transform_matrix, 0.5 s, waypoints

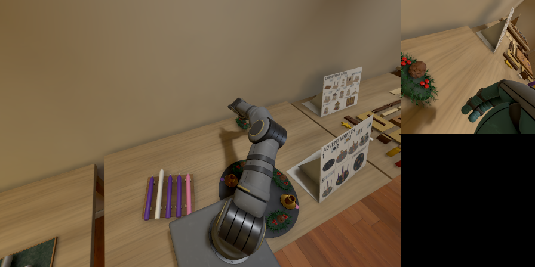R 518 -373 110, -1 1 -100, 3 -100 -1, 39, tips 13 13 104, 18 66 105, 3 65 105. Base. Head -22 48. Camera 13 128 767, 62 -25 -74, -37 -93 0
matrix: 0.999 0.032 -0.012 0.518 0.032 -0.999 0.014 -0.373 -0.012 -0.014 -1.000 0.110; gripper: 0.039; thumb: 0.013 0.013 0.104; index: 0.018 0.066 0.105; middle: 0.003 0.065 0.105
base: 0.000 0.000 0.000
head: -0.383 0.837

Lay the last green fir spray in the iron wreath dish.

matrix: 0.969 0.248 -0.003 0.603 0.248 -0.969 0.006 -0.348 -0.002 -0.006 -1.000 0.107; gripper: 0.040
